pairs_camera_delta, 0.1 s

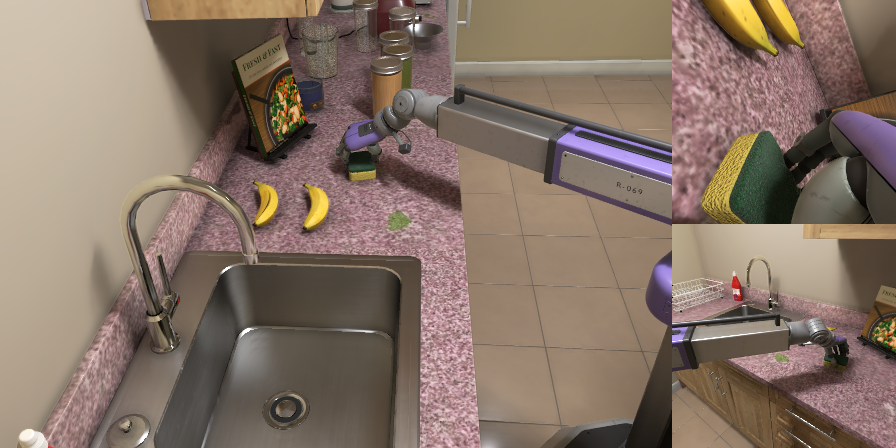R 54 -154 1568, -2 50 86, -100 1 -3, 47, tips 15 13 123, 22 74 123, 4 75 123, -12 67 119, -28 69 108. Camera 1740, -6 -80 -59

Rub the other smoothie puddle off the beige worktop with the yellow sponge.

position x=+17 y=-12 z=+18 rotation rx=+0.0 ry=-0.1 rz=+0.2 grip=-16 thumb thumb_x=+0 thumb_y=+7 thumb_z=-1 index index_x=+0 index_y=-3 index_z=+0 middle middle_x=+0 middle_y=-1 middle_z=-1 ring ring_x=+0 ring_y=+0 ring_z=+0 little little_x=+0 little_y=+0 little_z=+0
